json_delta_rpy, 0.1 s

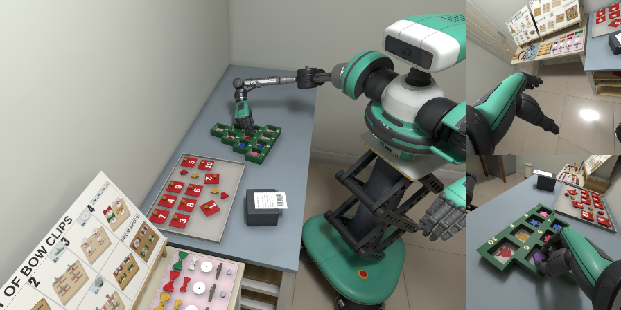R 362 -526 39, -32 26 -91, 63 78 1, 10, tips 15 29 124, 15 65 125, 7 43 74, -10 40 66, -22 39 59. L 365 379 360, -1 0 -100, -100 1 1, 96, tips 15 12 123, 21 -106 124, 4 -106 125, -13 -107 122, -28 -104 102. Base. Camera 982 585 928, -32 -69 -64, -91 42 0

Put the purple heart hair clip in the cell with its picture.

{"right": {"position": {"x": 0.2, "y": 0.0, "z": 2.3}, "grip": 0.13, "index": {"index_x": 0.5, "index_y": -1.2, "index_z": -0.2}, "little": {"little_x": 0.9, "little_y": 0.2, "little_z": 0.8}}}
